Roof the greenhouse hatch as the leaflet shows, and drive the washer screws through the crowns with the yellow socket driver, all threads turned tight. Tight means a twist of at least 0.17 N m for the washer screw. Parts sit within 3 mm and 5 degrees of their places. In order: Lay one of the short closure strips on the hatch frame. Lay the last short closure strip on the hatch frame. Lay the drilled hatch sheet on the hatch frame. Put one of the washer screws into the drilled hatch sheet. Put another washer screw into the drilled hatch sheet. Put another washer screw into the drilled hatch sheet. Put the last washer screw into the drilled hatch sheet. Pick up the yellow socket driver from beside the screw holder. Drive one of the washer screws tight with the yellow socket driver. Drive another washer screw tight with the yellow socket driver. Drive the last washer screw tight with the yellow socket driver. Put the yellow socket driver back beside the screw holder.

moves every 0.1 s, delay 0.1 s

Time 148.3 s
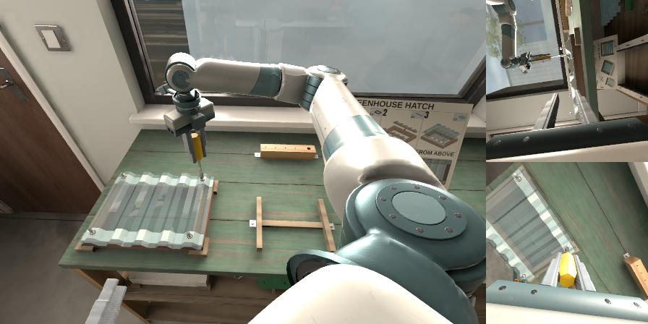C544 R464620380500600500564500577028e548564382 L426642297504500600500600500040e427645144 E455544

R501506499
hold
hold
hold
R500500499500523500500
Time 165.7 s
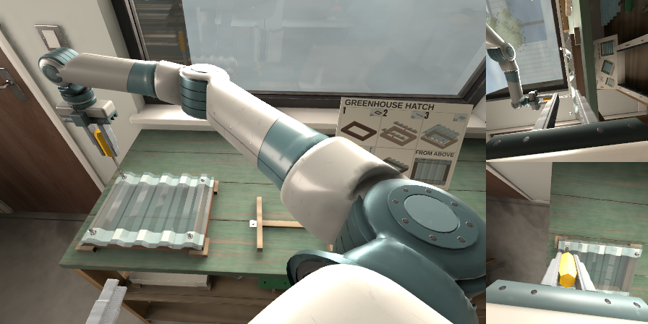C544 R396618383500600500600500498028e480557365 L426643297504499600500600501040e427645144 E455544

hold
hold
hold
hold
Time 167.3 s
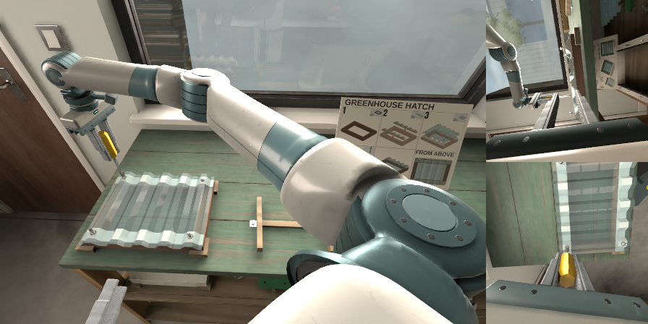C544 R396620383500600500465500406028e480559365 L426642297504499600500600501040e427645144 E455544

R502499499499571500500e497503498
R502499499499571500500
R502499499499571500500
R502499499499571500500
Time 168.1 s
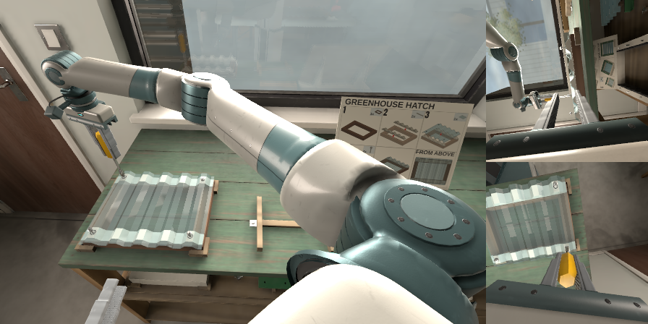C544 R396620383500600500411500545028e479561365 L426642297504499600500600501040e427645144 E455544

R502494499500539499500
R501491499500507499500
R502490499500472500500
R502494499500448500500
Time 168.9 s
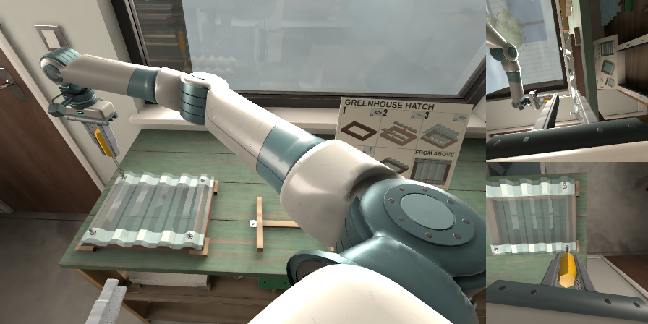C544 R396618383500600500401500512028e479561364 L426643297504499600500600500040e427645144 E455544

R501498499501429500500
R501498499500429500500
R501499499500429500500e500495499
R501499499500429500500
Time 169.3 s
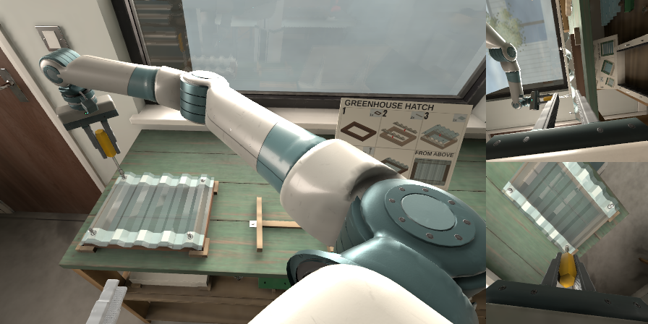C544 R396618383500600500425500434028e479560365 L426643297504499600500600500040e427645144 E455544

R501499499500429500500
R501498499500429500500
R501498499500430500500
R502498499500430501500e501496501
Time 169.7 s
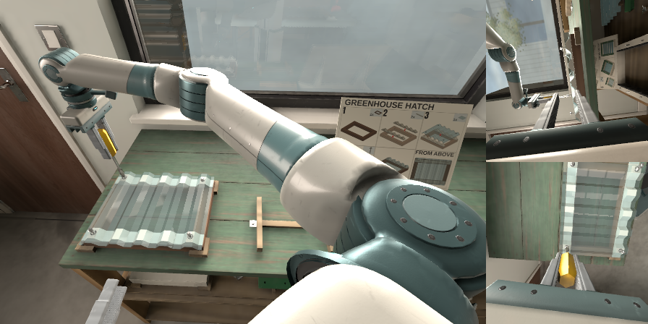C544 R396618383500600500499500400028e479558365 L426642297504499600500600501040e427645144 E455544

R502498499500429501500
R502498499501429501500
R501499499501429500500
R501499499501429500500e498496499
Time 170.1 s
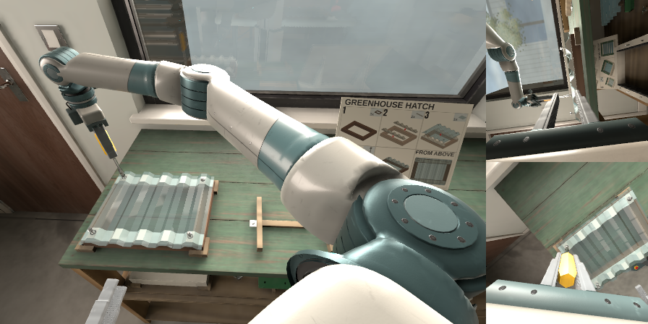C544 R396618383500600500566500425028e480557365 L426642297504499600500600501040e427645144 E455544

R501499499500429500500
R502499500500433500500
R502503500500453500500
R502506500500475500500
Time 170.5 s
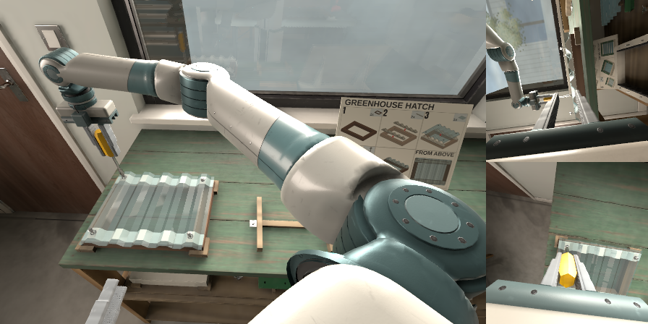C544 R396618383500600500600500506028e480556365 L426642297504499600500600501040e427645144 E455544

R501506499
hold
hold
hold
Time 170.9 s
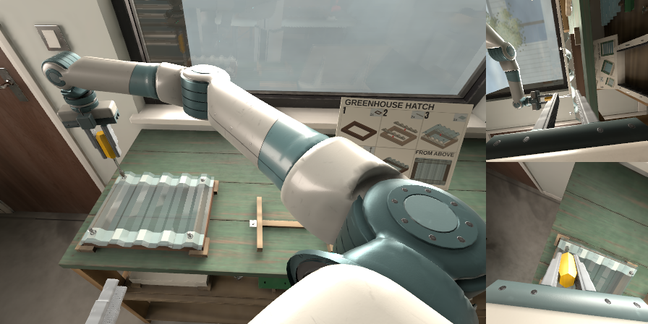C544 R396620383500600500598500520028e480557365 L426642297504499600500600501040e427645144 E455544

hold
R501499499500523500500
R501499499499546500500
R501499499499564500500e496502497
R501499499499569500500
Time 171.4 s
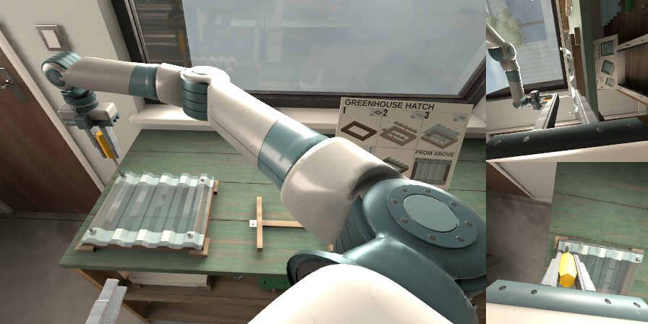C544 R396620383500600500599500488028e480558365 L426642297504499600500600501040e427645144 E455544

R501499499500571500500
R501499499500571500500e498500498
R501499499499571500500
R501499499499571500500
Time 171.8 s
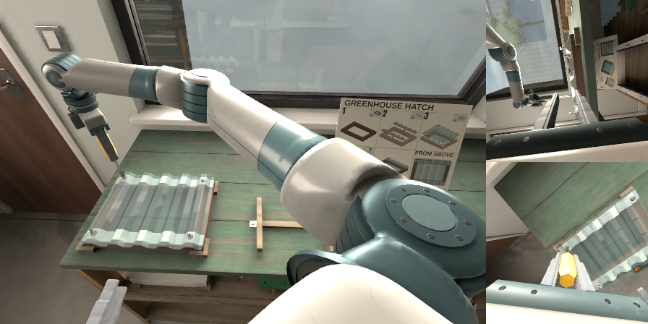C544 R396621383500600501558501419028e480558365 L426643297504499600500600501040e427645144 E455544

R501499499499571500500
R501499499500571500500
R502499499500571501500e498504499
R502499500499571501500 Le498499501
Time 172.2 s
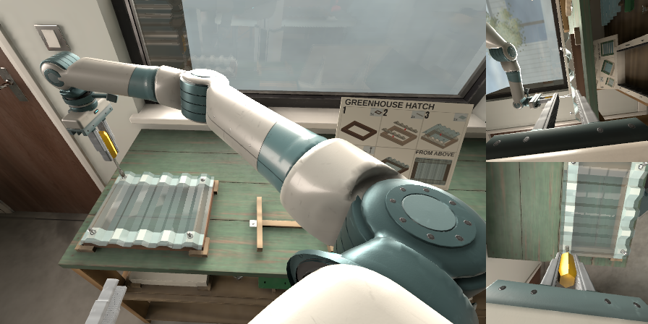C544 R396620383500600501479501402028e479559365 L426642297504499600500600501040e427645144 E455544

R502499500499571501500
R502499500499571500500e497504497
R501499499500571500500
R502499499499571500500e496502498
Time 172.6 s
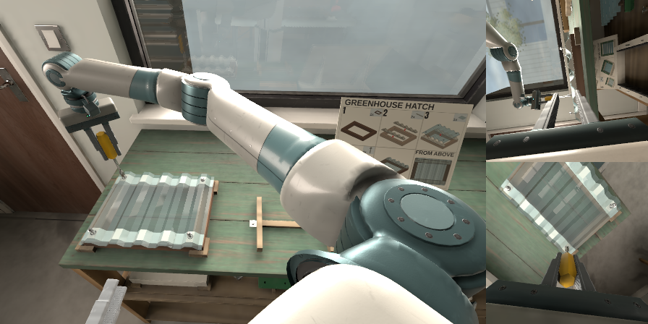C544 R396621383500600500413500450028e479561365 L426643297504499600500600501040e427645144 E455544

R502499499499571500500
R502499499499570500500
R502499499499571500500e497503498
R502498499500566500500
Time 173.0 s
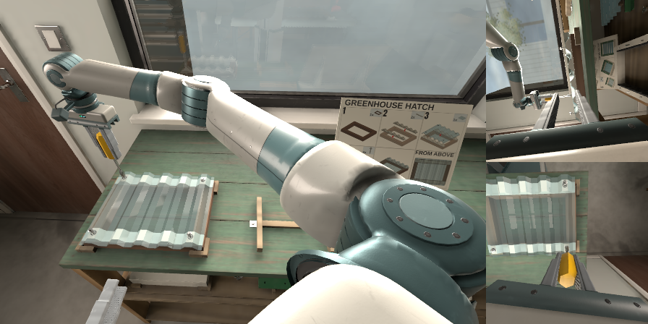C544 R396621383500600500405500531028e479562364 L426643296504500600500600500040e427645144 E455544

R502495499500540500500
R502491499500507500500
R502490499500471500500
R501493499500448500500
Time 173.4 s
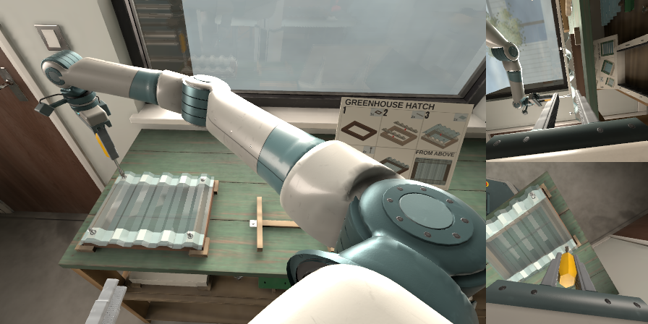C544 R396619383500600500425500566028e479562365 L426642296504499600500600501040e427645144 E455544

R501497500500435500500e496495498
R500499500500430500500
R501499500500429500500
R501499499501429500500e498493500
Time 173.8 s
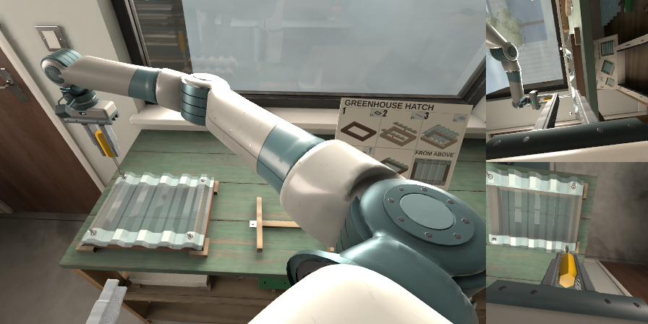C544 R396619383500600500400500497028e479561365 L426643297504499600500600500040e427645144 E455544

R501498499501430500500
R501498499501430500500
R501498499500429500500
R501499499500429500500
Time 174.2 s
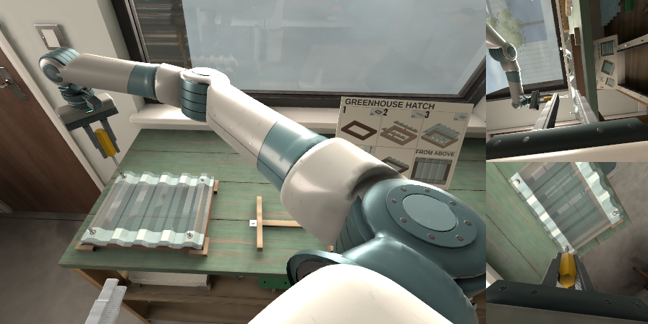C544 R396618383500600500435500424028e479558365 L426642297504499600500600501040e427645144 E455544

R501499499500429500500e497497498
R501499499500429500500 Le498498501
R501498499501429500500
R501499499501429500500e499497499
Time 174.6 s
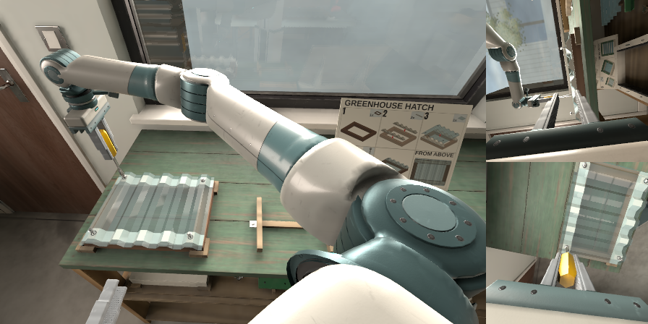C544 R396619383500600500513500401028e479558365 L426643297504499600500600501040e427645144 E455544

R501498499501429500500
R502498499500429500500
R502499499500429500500
R502499499500429500500e500496500
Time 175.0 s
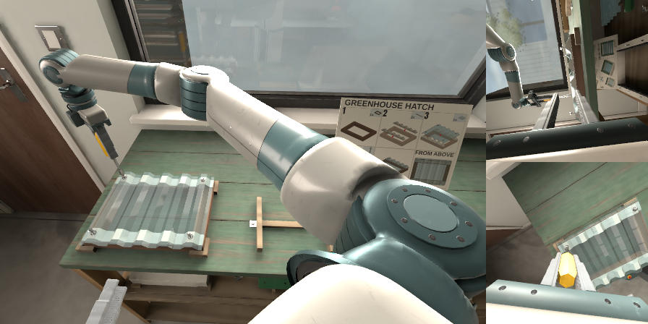C544 R396619383500600500583500444028e479557365 L426643297504499600500600501040e427645144 E455544

R502499500500429500500
R502499500500433500500
R501502500500453500500
R501506499500475501500
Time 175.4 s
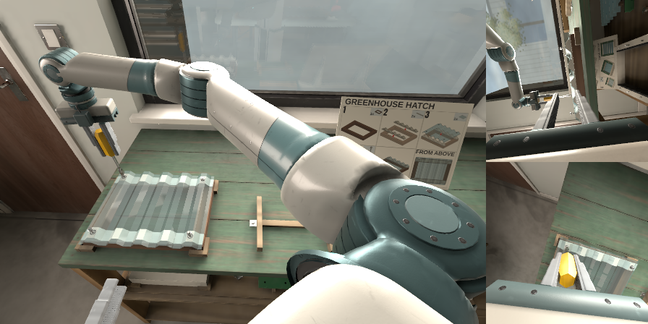C544 R396618383500600500598500521028e480555365 L426642297504499600500600500040e427645144 E455544

R501506499
R501503499
hold
hold
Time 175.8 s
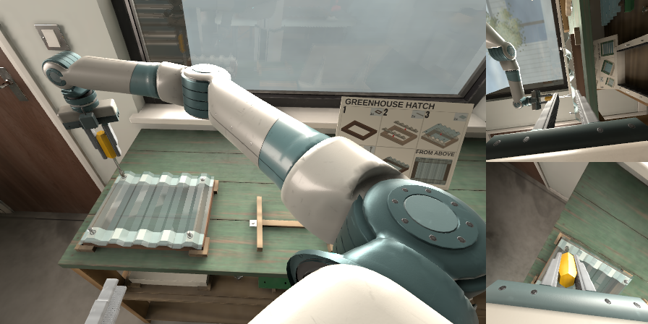C544 R396620383499600500594501534028e480557366 L426642297504499600500600500040e427645144 E455544

R501499499500500499500
hold
hold
hold
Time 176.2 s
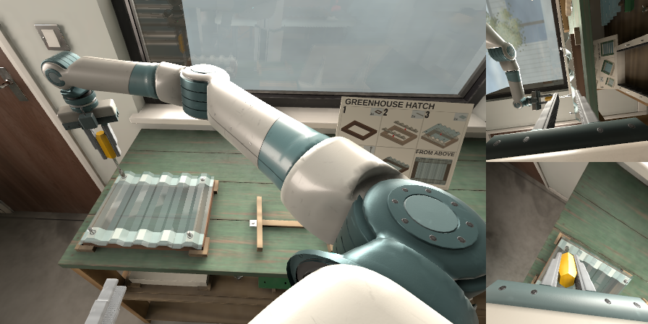C544 R396620383500600501594500534028e480557365 L426642297504499600500600501040e427645144 E455544

R502499499499523500500
R502499499499546500500e497501498
R501499499499565500500
R501499499500570500500
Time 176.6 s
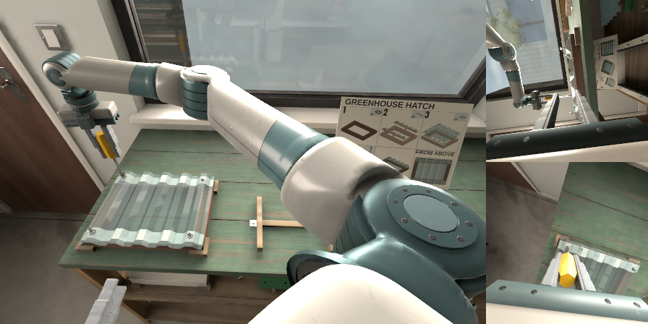C544 R396620383500600500600500503028e480557365 L426642297504499600500600501040e427645144 E455544

R501499499500571500500e497502498
R501499499500571500500
R501499499499571500500
R501499499499570500500
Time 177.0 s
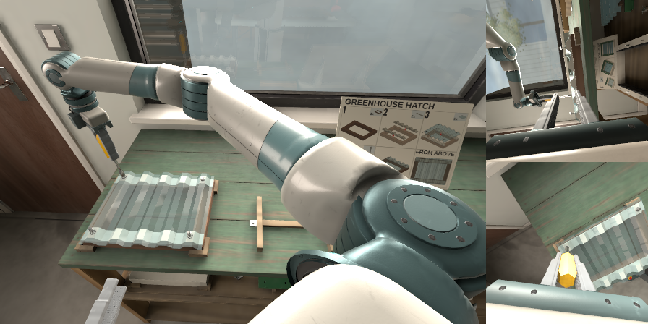C544 R396620383500600501569501428028e480557365 L426642297504500600500600500040e427645144 E455544

R501499499499570500500e496503497
R501499499499570500500
R502499499499571500500
R502499499499571500500e497503498
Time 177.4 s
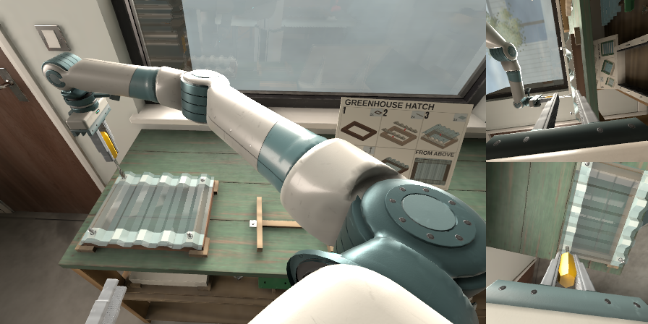C544 R396621383500600500494500400028e479559365 L426642297504499600500600501040e427645144 E455544

R502499499499571500500
R502499499499571500500
R502499499499571500500e497502498
R502499499500571500500
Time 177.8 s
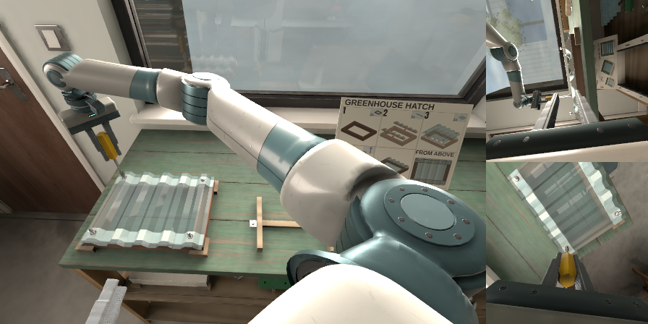C544 R396621383500600500422500438028e480561365 L426642297504499600500600501040e427645144 E455544

R502499499499571500500
R502499499499571500500
R502499500499571500500e495505497
R502498499499566500500
